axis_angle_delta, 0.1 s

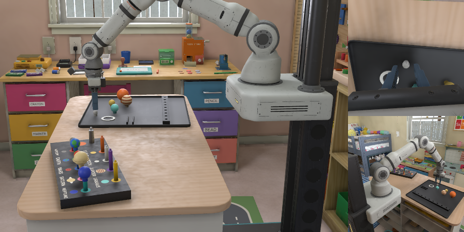R 685 -176 49, 0 0 -100, 12 -99 0, 35. Base. Camera 527 1598 553, -9 -95 -30, -100 9 1

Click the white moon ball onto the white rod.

position: 0.0 0.0 -0.3
base: 0.0 0.0 0.0
